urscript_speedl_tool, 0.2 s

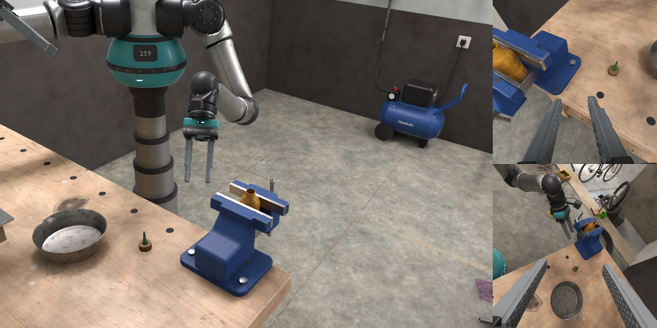R -387 248 853, 77 64 -7, 24 -38 -90, 80. L -84 531 837, 0 73 -68, -100 -1 0, 36. Camera 647, 3 50 86, 100 -6 0

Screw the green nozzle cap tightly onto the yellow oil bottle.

speedl(in_tool([0.000, 0.000, 0.000, 0.00, 0.00, 0.00]), a=5) # right
rq_move(0) # right
speedl(in_tool([0.054, 0.155, 0.142, 0.21, -0.08, -0.27]), a=5) # left
rq_move(82) # left
